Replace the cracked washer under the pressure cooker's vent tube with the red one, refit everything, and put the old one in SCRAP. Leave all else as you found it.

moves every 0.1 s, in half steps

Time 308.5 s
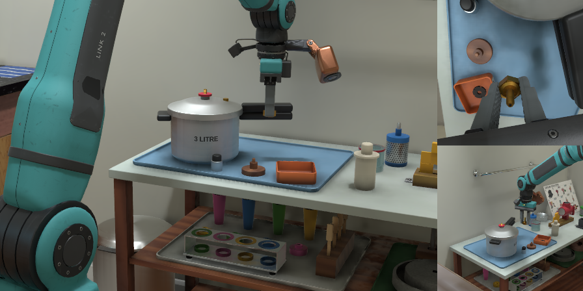C516 R533593640500600500504500600025

R488486507500454500500
R487486505502454499500
R487486505502456499500
R487486505500456500500
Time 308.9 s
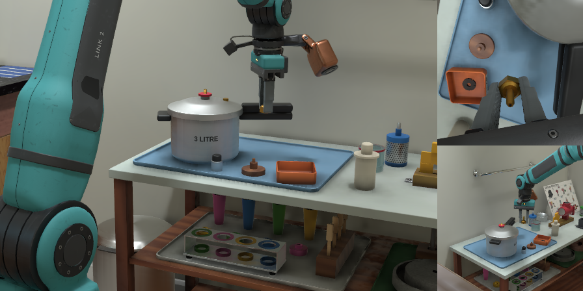C516 R531591642500600500474500597025

R488488507500456500500
R488488507500456500500
R487488505500456500500
R487486505500456500500
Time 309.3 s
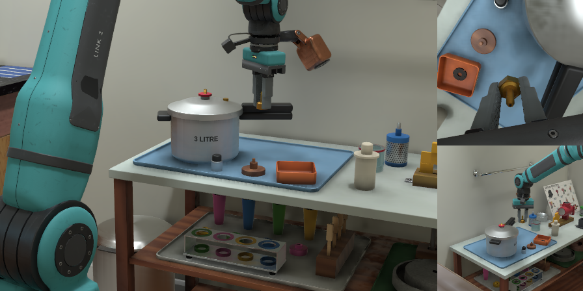C516 R528590643500600500448500585025

R487488505500454500500
R487488505502454499500
R487490505502456499500
R487490505500456500500
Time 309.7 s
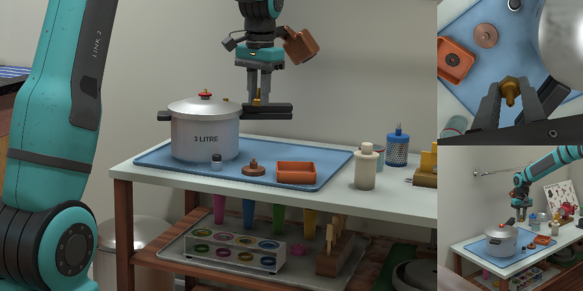C516 R526588644500600500425500566025

R487490505500456500500
R487490505500456500500
R487488505500456500500
R487490505500458500500
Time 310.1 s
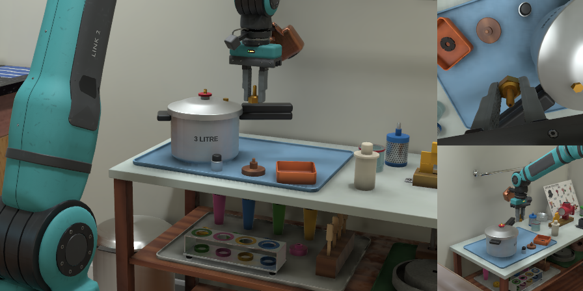C516 R524587645500600500409500542025

R490492503500472500500
hold
hold
R499496498500500500500
hold
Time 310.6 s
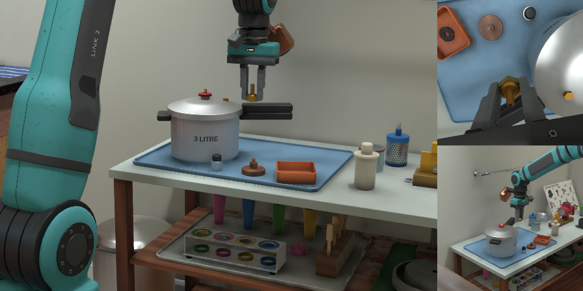C516 R523586646500600500405500531025

R498496501500496500500
R495494503500482500500
R488492504500468500500
R487490505500458500500
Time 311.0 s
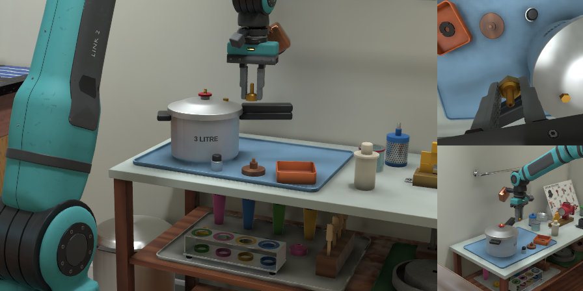C516 R523586646500600500402500521025

R485490506500456500500
R485490506500456500500
R485490506500456500500
R487490505500456500500
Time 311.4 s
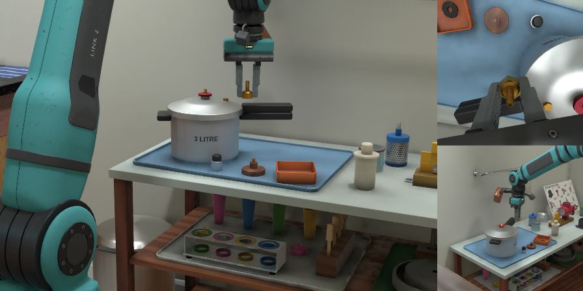C516 R520584647500600500400500492025

R487490505500456500500
R485490506500454500500
R485490506500454500500
R486492507500456500500
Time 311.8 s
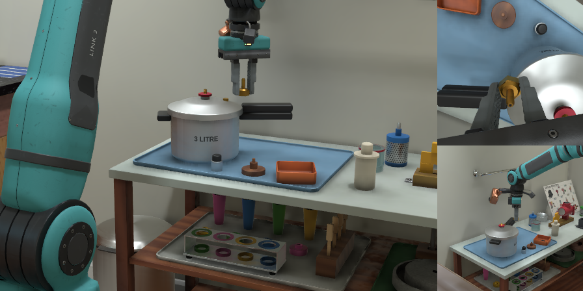C516 R518583649500600500407500464025

R486492507500456500500
R486492507501456502500
R485490506501456502500
R485490506500456500500
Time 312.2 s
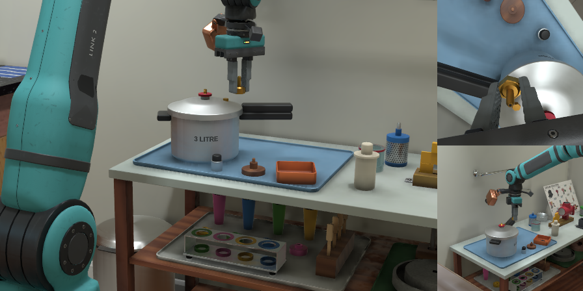C516 R515582650500600500421500439025

R485492506500456500500
R485492506500454500500
R485492506500454500500
R483492507500456500500
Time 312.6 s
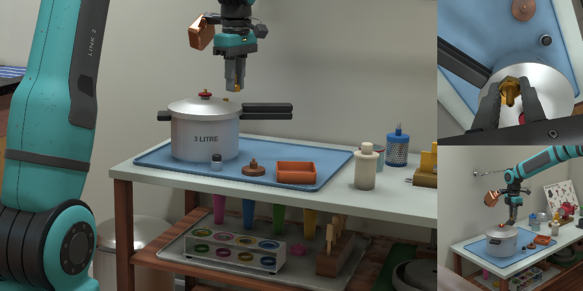C516 R513581651500600500442500418025

R483492507500456500500
R483492507500456500500
R483492507500456500500
R483492507500456500500
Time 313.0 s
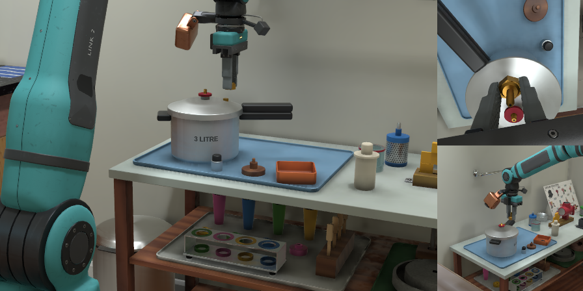C516 R510580653500600500468500405025

R483494507500456500500
R483494507500454500500
R482494509500454500500
R482492509500456500500
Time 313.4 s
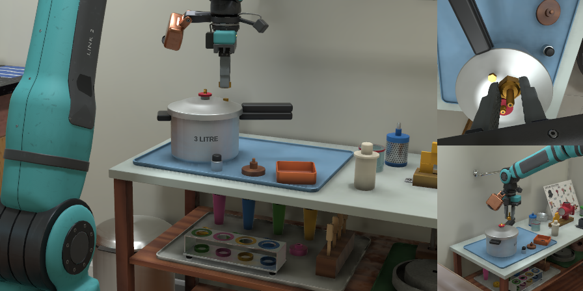C516 R507580655500600500497500400025

R481494508500456500500
R483494507500456500500
R481494508500456500500
R482494509500456500500
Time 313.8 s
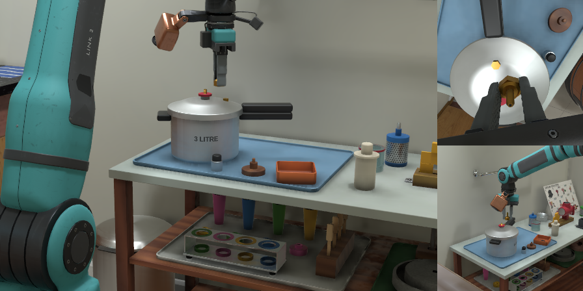C516 R504579656500600500526500403025

R481496510500456500500
R480496508500454500500
R478496509500454500500
R478498509500456500500
